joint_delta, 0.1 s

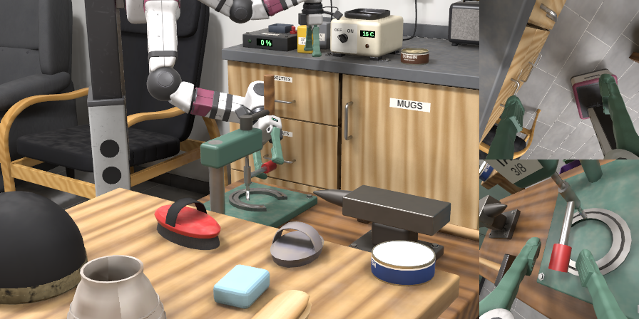R joints -10 27 85 -28 -80 -22, 265 -581 814, -5 -82 -57, -51 51 -69, 50. L joints 52 6 63 11 -113 13, 562 212 928, 0 0 -100, 0 -100 0, 100. Torso joints 787. Camera -47 -2283 1395, 13 94 -31, 99 -15 -3

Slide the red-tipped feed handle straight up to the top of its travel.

R501508478506521508495 L499501501500499500500
